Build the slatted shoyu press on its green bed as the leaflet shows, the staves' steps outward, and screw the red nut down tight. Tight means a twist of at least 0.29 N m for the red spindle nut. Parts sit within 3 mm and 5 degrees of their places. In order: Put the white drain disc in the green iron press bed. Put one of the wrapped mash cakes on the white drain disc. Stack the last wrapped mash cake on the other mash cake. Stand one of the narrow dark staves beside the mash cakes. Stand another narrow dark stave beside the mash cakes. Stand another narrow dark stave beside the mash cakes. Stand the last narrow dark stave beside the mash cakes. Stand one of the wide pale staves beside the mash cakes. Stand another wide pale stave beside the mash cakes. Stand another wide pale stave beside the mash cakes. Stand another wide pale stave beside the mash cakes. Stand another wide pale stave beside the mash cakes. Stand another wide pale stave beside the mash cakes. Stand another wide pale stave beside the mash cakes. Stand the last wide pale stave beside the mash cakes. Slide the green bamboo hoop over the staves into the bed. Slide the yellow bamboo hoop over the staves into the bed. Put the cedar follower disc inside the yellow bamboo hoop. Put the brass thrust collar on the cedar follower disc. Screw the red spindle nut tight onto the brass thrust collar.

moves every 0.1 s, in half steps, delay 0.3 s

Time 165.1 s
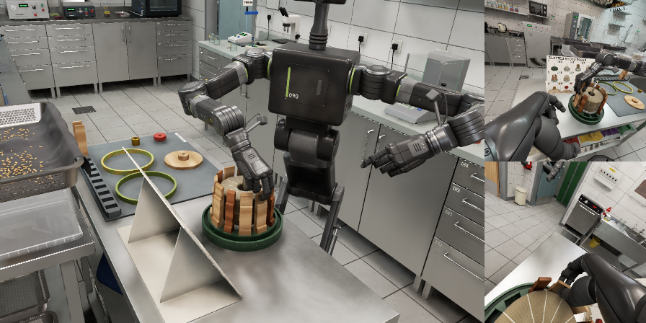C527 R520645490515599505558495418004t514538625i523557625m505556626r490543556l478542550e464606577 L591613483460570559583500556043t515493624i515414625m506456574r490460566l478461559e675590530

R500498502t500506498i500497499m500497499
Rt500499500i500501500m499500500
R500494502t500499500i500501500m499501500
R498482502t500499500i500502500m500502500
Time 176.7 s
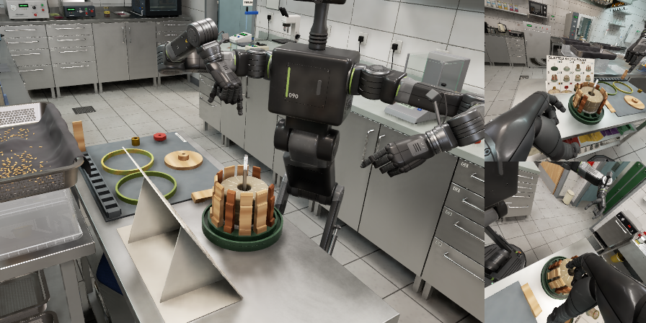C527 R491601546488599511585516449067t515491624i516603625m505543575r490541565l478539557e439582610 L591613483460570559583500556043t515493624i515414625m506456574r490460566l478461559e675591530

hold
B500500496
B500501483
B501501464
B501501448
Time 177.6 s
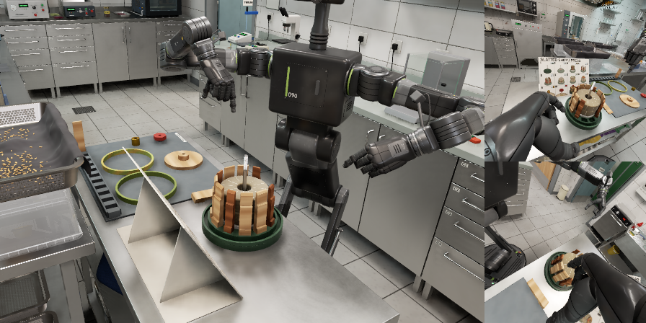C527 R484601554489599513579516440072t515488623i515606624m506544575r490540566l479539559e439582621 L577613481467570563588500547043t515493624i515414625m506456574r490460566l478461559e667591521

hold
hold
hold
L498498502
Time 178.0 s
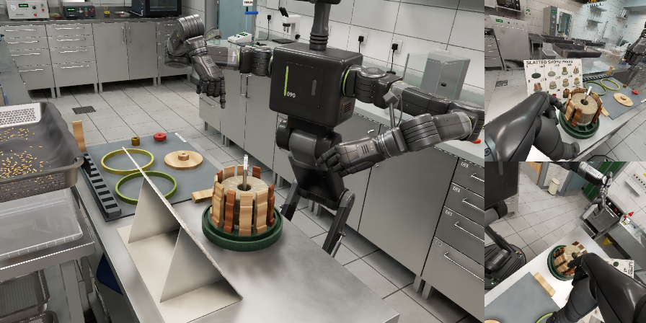C527 R479601562491599514572516433072t515488623i515606624m506544575r490540566l479539559e442583636 L563613480474570566593500537043t515493624i515414625m506456574r490460566l478461559e655591508

hold
hold
hold
hold
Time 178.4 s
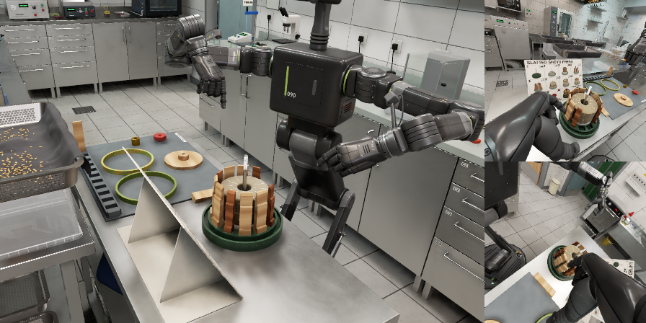C527 R479601562491599514572516433072t515488623i515606624m506544575r490540566l479539559e442583636 L563613480473570566593500537043t515493624i515414625m506456574r490460566l478461559e655591508

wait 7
R502512500498502502500t500511502i500495502
R503532495499502504500t500517502i500490502
R506566487497506508500t500516501i500489501
R509592479495508511500t500511500i500488500
R511612474494510515500t499511500i500490500
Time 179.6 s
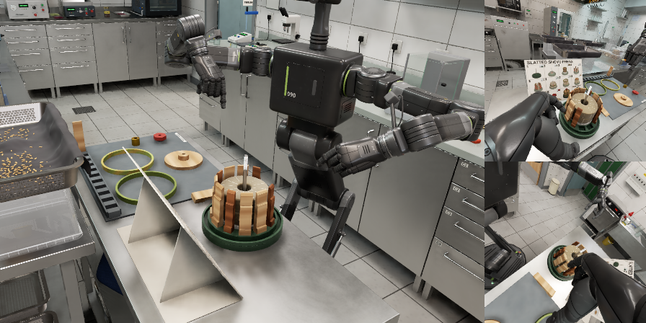C527 R479601562490599513572516432069t516490623i515604624m506544575r490540566l479539559e441583636 L563613480473570566593500538043t515493624i515414625m506456574r490460566l478461559e655591508

R512620472494510517500t499507500i500489500
R512624470494512517500t500503500i500499500e503542490
R514624470494512517500t500507499i500496500m500500499r500500499
R512622470494512517500t500500499i500498500r500499500
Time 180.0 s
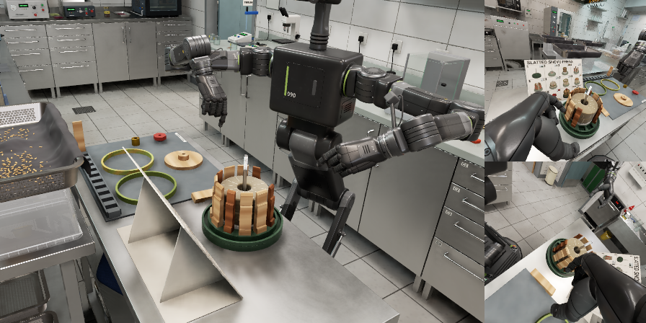C527 R480618558484598512567520429042t515509625i515588626m506544575r490540566l479539559e441590635 L563613480473570566593500538043t515493624i515414625m506456574r490460566l478461559e655591508

R514622470494512517500t500502500i500496500r500499500
R512618472494512515500i500499500r500500501
R511606476494510515500t501509499i501491499m500500499r500501498l500500499
R506582485t500500501i500498500m500500501r500501500l500500501
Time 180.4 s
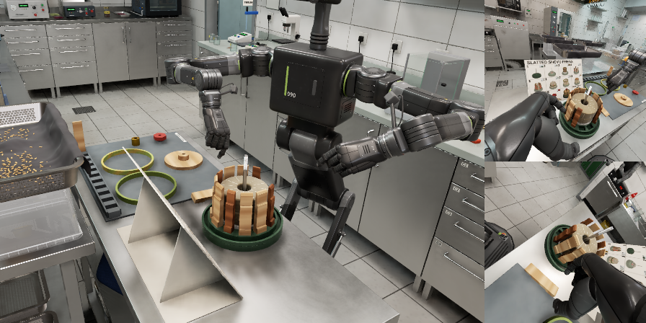C527 R483644551473596511558525423032t515516624i515582626m506544574r490540566l479539559e443599631 L563613480473570566593500538043t515493624i515414625m506456574r490460566l478461559e655591508

R501552494t500504500i500495500m501500500l500500501
R498524500498502502500t500496500i500502500m500500501r500500501
Rt500497500i500501500
hold
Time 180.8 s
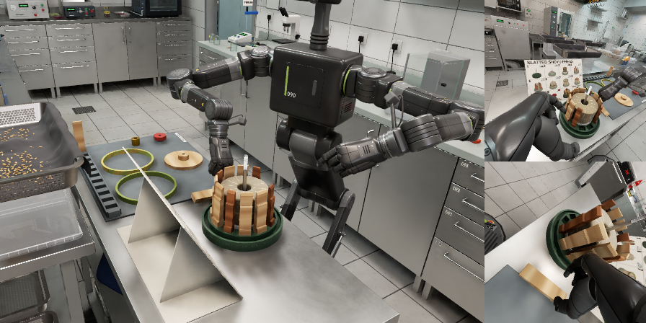C527 R485665546465593510551528419026t515519624i516576625m506544574r490540565l479539559e446609626 L563613480473570566593500538043t515493624i515414625m506456574r490460566l478461559e655591508

hold
hold
hold
R499498504
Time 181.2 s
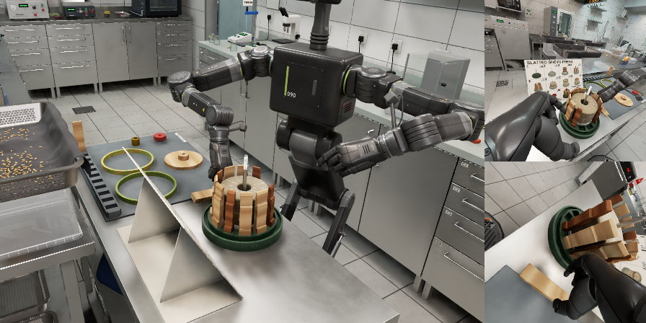C527 R485668546464593510550528418031t515515624i515578625m506544574r490540566l479539560e447611625 L563613480473570566593500538043t515493624i515414625m506456574r490460566l478461559e655591508

hold
R499498504
R499498504
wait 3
R494514503e498500502
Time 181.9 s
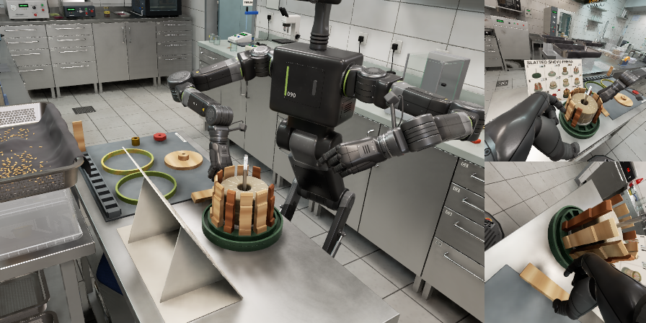C527 R484668546464593510550528418031t515515625i515578625m506544574r490540566l479539560e447611626 L563613480473570566593500538043t515493624i515414625m506456574r490460566l478461559e655591508

R487532506
R483542506
R483544508
R485538506
R487530506
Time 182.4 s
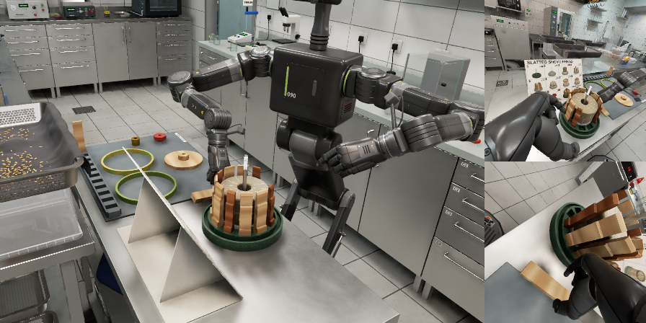C527 R483673546464593510550528418031t515515625i515578625m506544574r490540566l479539560e447611626 L563613480473570566593500538043t515493624i515414625m506456574r490460566l478461559e655591508

R495514505
hold
hold
Ri500501500
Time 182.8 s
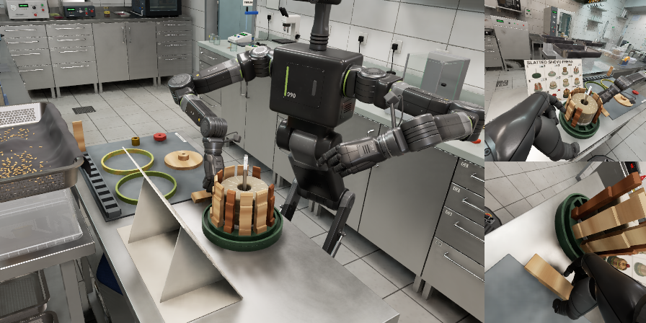C527 R480680547464593510550528418031t515515625i515578625m506544574r490540566l479539560e447615628 L563613480473570566593500537043t515493624i515414625m506456574r490460566l478461559e655591508

hold
Rt500506500i500495500
hold
Ri500495500
R498500502t500505500i500495500
Rt500504500i500495500
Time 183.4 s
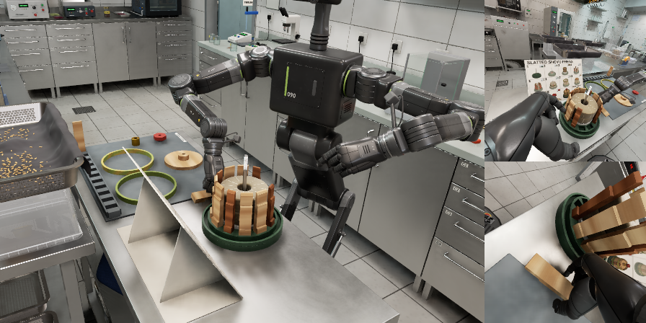C527 R480680547464593509550527418029t515516625i515577625m506544574r490540566l479539560e447615629 L563613480473570566593500538043t515493624i515414625m506456574r490460566l478461559e655591508

Rt500504500i500495500
R500498502t500505500i500498500
Rt500505499i500496499l500500499
Rt501512497i502487497m500500497r500500497l500500498
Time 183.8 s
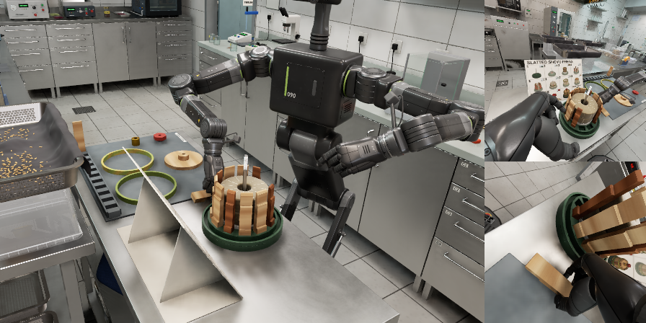C527 R480680547464593510550528418019t515523625i515571625m506543574r490540566l479539560e447615629 L563613480473570566593500538043t515493624i515414625m506456574r490460566l478461559e655591508

Rt502519494i503480494l501500497
R500488502t502520494i503479494m500500497r500500497
R500472502t502521494i503478493m500500497r500500497l501501497
R499456506503502492500i502478493m500500497r500500497
R498454514511504476500m500500497r500500497l500500498
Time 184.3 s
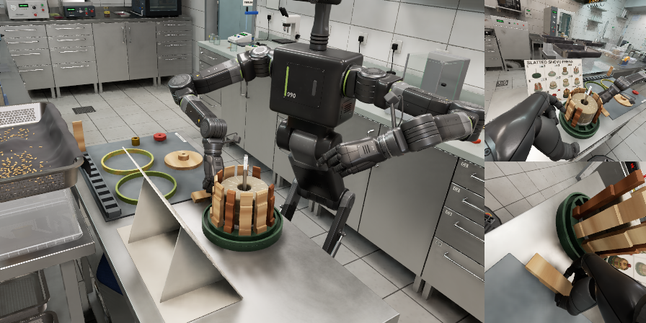C527 R480680547464593510550528418016t515525624i516569625m506544572r490540564l479539558e447615629 L563613480473570566593500537043t515493624i515414625m506456574r490460566l478461559e655591508

R495458523515506464500m500500497r500500497l500500498
R494470527518508457500
R494478529518508453500m500500497r500501497l500501498
R494484529517510451500
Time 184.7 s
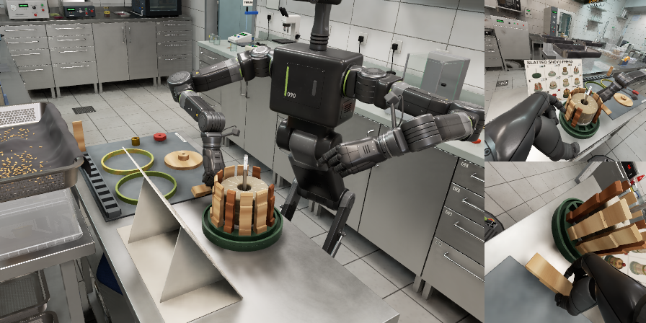C527 R480674548471595513551527418016t515526624i515569625m506544568r490540561l479540555e446612630 L563613480473570566593500537043t515493624i515414625m506456574r490460566l478461559e655591508

R496484529517510451500
R496484529517512451500m500501498r499501499l500501499
R496484529517512451500e502510516
R496486531516512451500e502512518
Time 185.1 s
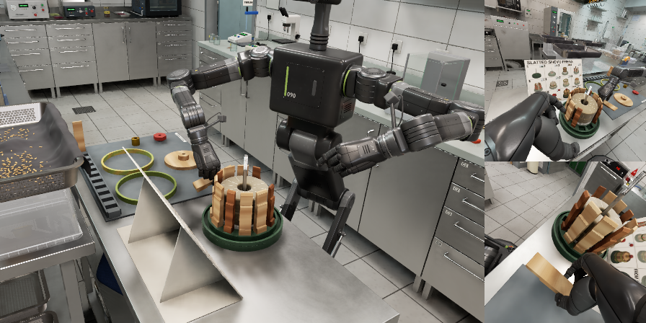C527 R480669554502596526554521418016t515526624i515569625m506544565r490541557l479541552e445611634 L563613480473570566593500538043t515493624i515414625m506456574r490460566l478461559e655591508

R496488531514512454500t501521494r500501499l500500499
R496492529514514456500
R498494527513512460500
R497496525511510464500
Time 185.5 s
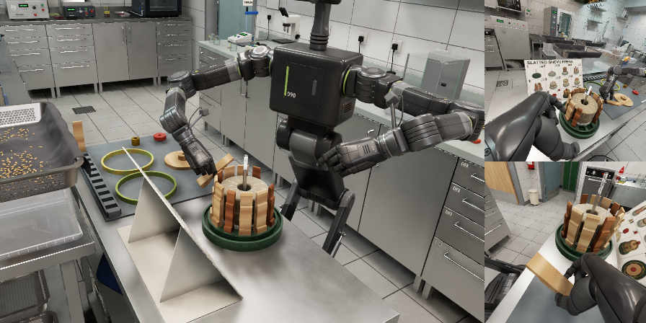C527 R481666559535586536553513416016t515526624i515569625m506545563r490542557l478542552e445614638 L563613480473570566593500538043t515493624i515414625m506456574r490460566l478461559e655591508

R499498522510510468500
R498500518510510470500
R498502518508508473500
R498502518507508475500
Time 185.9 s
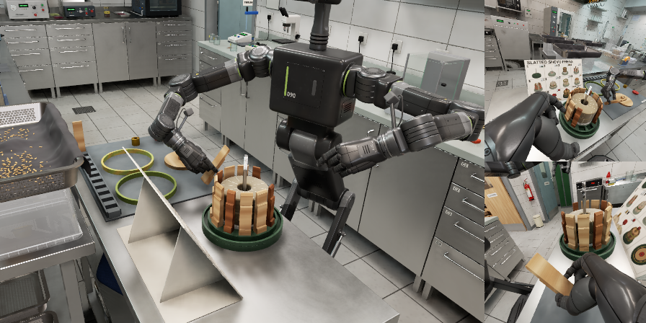C527 R481664565561569539549507413016t515526624i515569625m506545563r490542556l478542551e446618642 L563613480473570566593500538043t515493624i515414625m506456574r490460566l478461559e655591508

R501504520509508475500
R498504518509510475500
R500502518507510475500
R498502518507510475500
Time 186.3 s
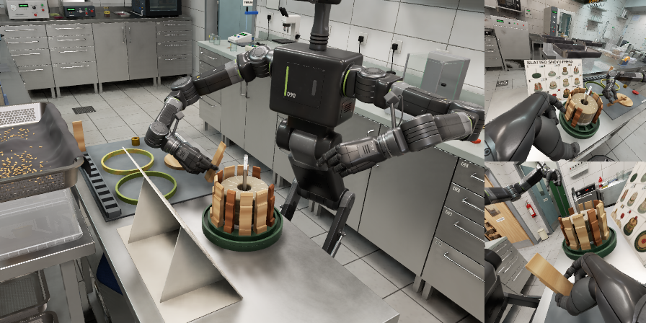C527 R481664568575553539544503410016t515526624i515569625m506545563r490542556l478542551e448622644 L563613480473570566593500538043t515493624i515414625m506456574r490460566l478461559e655591508

R501502520506508473500
R500502518508508473500e507512509
R500502516507508477500e507512509
R500502514505506481500e510514511
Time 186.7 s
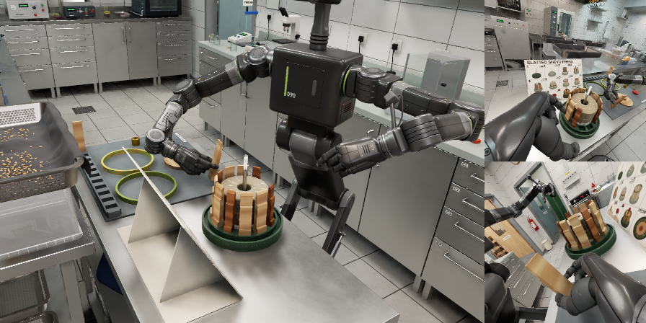C527 R481664571586537536538501408016t515526624i515569625m506545563r490542556l478542551e449625646 L563613480473570566593500538043t515493624i515414625m506456574r490460566l478461559e655591508

R500502512504504487500e509516509
R501500506501502494500e505508505
hold
hold
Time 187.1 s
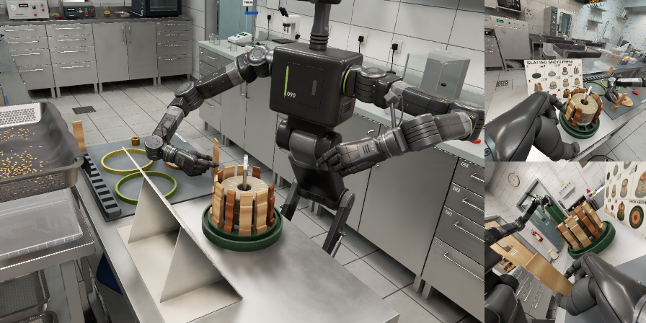C527 R481664574592520533533500406016t515526624i515569625m506545563r490542556l478542551e451628649 L563613480473570566593500538043t515493624i515414625m506456574r490460566l478461559e655591508

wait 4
R502500502
hold
hold
R500498502
hold
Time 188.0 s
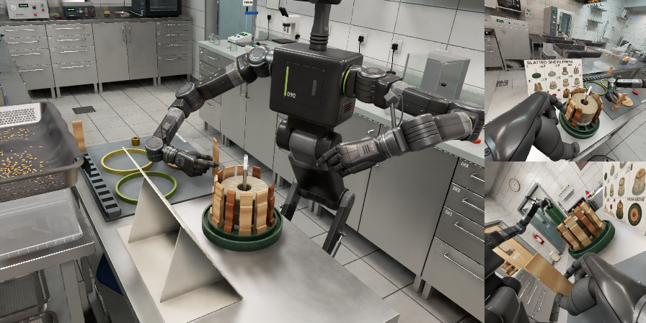C527 R481664575593518532532500405016t515526624i515569625m506545563r490542556l478542551e452629649 L563613480473570566593500538043t515493624i515414625m506456574r490460566l478461559e655591508

hold
R501500504
R501504504500500498500e508512501
R501506504e512518500
R501508504
R501510504498500498500
R501510504
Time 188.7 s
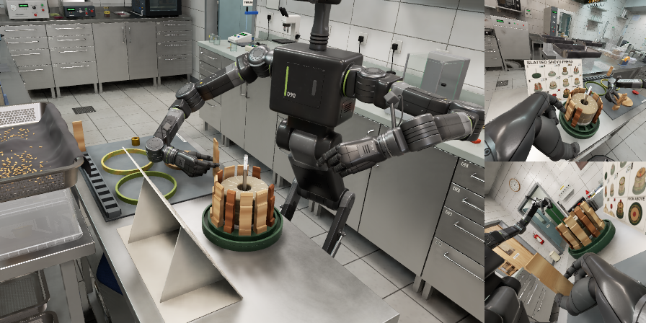C527 R482665575593517532532500405016t515526624i515569625m506545563r490542556l478542551e452630649 L563613480473570566593500538043t515493624i515414625m506456574r490460566l478461559e655591508

R500510502
R500508502
R500510502
R500508502
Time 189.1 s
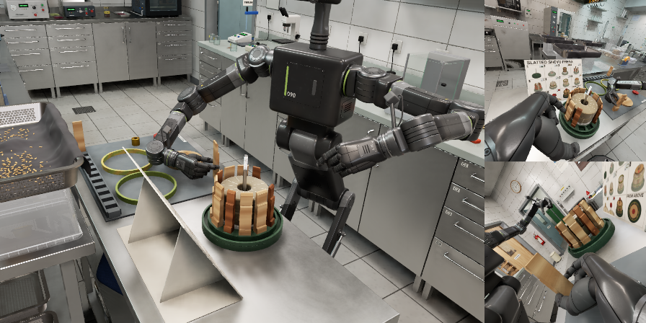C527 R482667575593516532532499405016t515526624i515569625m506545563r490542556l478542551e454633649 L563613480473570566593500538043t515493624i515414625m506456574r490460566l478461559e655591508

R500498502
hold
hold
hold
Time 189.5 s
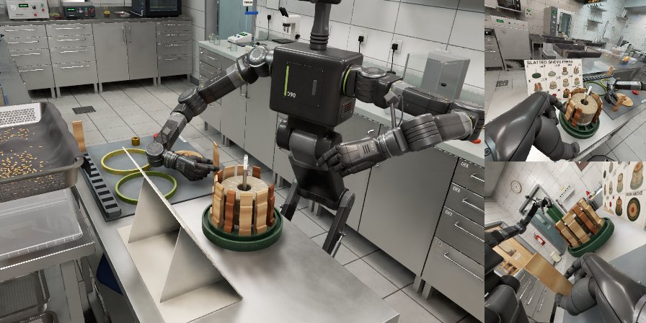C527 R482669575593516532532498405016t516525624i515568625m506545563r490542556l478542551e454633648 L563613480473570566593500538043t515493624i515414625m506456574r490460566l478461559e655591508

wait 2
Rt500518495i503482495r500501500
Rt500508498i501492498
Rt500499500i500501500r500499500
Rt500499500i500501500r500499500
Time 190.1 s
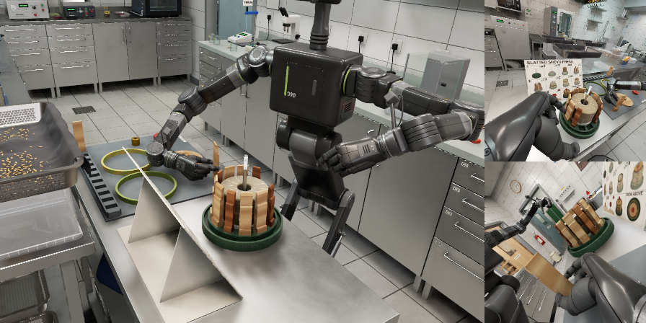C527 R482668575593516532532499405017t515525624i515569625m506545563r490543556l478542551e454633648 L563613480473570566593500538043t515493624i515414625m506456574r490460566l478461559e655591508

Rt500499500i500501500
Rt500498500i500502500
Rt500495500i500504500m500500501
Rt500492500i500508500m500499505r500499502l500499501
Ri500506500m500500506r500499506l501498505
Rm500500506r500499505l501499504
Rt500499500m500500506l501499506
R488496498m500499505r500500502
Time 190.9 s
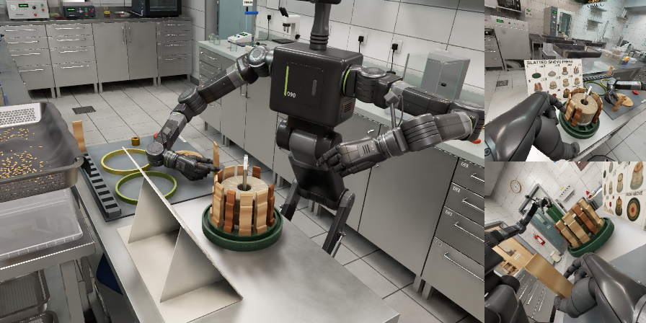C527 R482668575593516532532499405026t515519624i514575625m506544565r490542556l478541551e454633648 L563613480473570566593500538043t515493624i515414625m506456574r490460566l478461559e655591508

R473492494r500500502l500499504
R454478486r500500502l500500502
R443462484r500500502
R449454485r500500502
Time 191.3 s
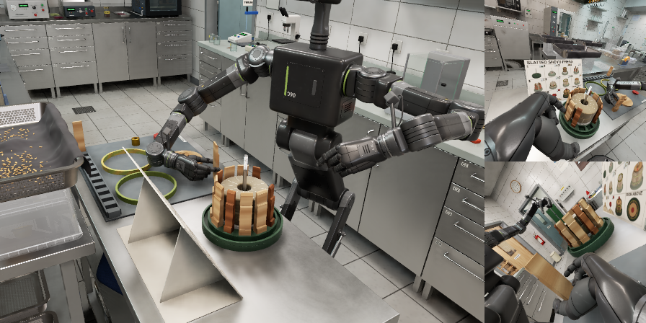C527 R481668575593516532532499405031t515515624i514578625m506544573r490541562l479539558e454633648 L563613480473570566593500538043t515493624i515414625m506456574r490460566l478461559e655591508

R464456491
R484470498r500500501
hold
hold
